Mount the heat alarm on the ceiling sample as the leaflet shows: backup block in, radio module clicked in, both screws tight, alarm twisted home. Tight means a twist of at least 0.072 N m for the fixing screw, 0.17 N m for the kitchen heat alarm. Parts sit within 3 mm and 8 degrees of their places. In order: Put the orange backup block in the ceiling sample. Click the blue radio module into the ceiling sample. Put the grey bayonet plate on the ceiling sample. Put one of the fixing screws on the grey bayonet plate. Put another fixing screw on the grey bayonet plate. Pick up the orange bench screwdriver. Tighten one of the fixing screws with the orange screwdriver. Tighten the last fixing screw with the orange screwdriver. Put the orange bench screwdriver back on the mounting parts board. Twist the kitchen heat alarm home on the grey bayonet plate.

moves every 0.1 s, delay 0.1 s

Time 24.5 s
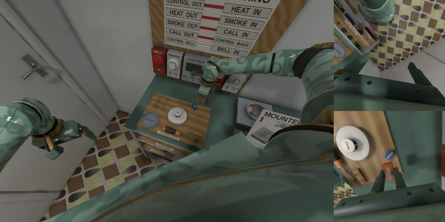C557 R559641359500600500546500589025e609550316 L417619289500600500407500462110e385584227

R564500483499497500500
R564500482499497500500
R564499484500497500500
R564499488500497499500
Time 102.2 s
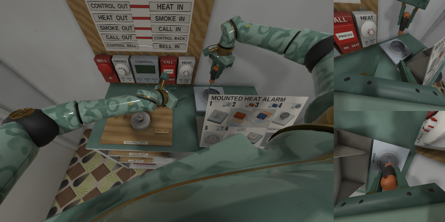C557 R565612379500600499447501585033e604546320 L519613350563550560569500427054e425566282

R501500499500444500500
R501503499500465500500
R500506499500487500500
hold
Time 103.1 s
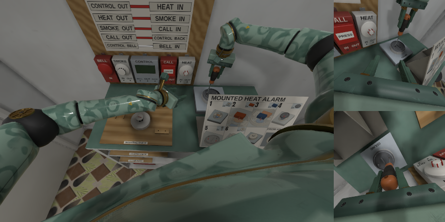C557 R566614379500600500408500538033e604545320 L519613350563550560569500427054e425566282

R500503500500560499500
R500503500500561499500
R501503500500561500500
R501503500500560499500
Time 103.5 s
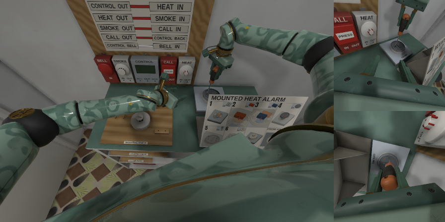C557 R565614380501600499470501595033e604546320 L519613350563550560569500427054e425566282

R501503500500560499500
R501503500501561499500
R501503500501561499500
R501503500501561499500
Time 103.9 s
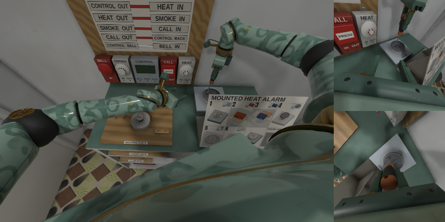C557 R566614380500600499564500577033e604549320 L519613350563550560569500427054e425566282

R501503500501561499500
R501503500500560499500
R501503500500560499500
R501503500501561499500
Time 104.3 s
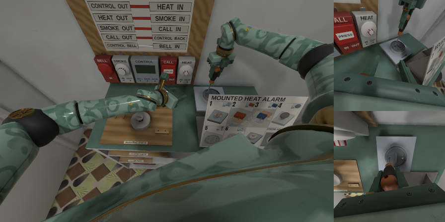C557 R566614380500600499600500510033e604551319 L519613350563550560569500427054e425566282

R501503499501561499500
R501503499501560499500
R500503500500561499500e498512498
R500504500500561499500
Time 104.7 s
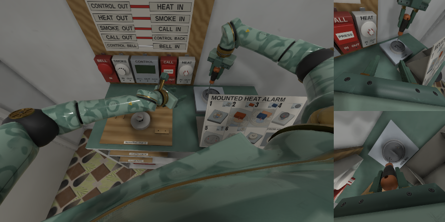C557 R566614380500600499561500421033e604555319 L519613350563550560569500427054e425566282

R500504499500561499500
R501504499500561499500
R501504500500561499500
R500503500500556499500
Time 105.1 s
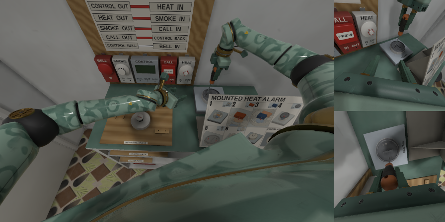C557 R566614379500600499477499403033e603558318 L519613350563550560569500427054e425566282

R500498499500536499500
R501493499500510500500
R501493500500478500500
R500496500500453501500
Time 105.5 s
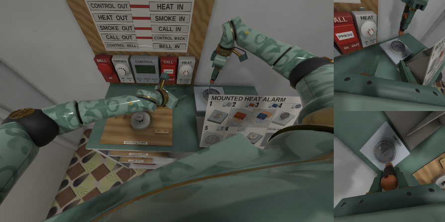C557 R566612379500600499461500408033e603558317 L519613350563550560569500427054e424566282

R500499500500443501500
R500499500500441501500
R500499500500441501500
R500499500500441501500
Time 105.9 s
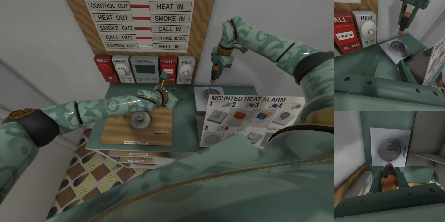C557 R566612379500600499536499407033e604555318 L519613350563550560569500427054e425566282

R500500500500441501500
R500500500500441501500
R500499500500441501500
R500499499500440501500
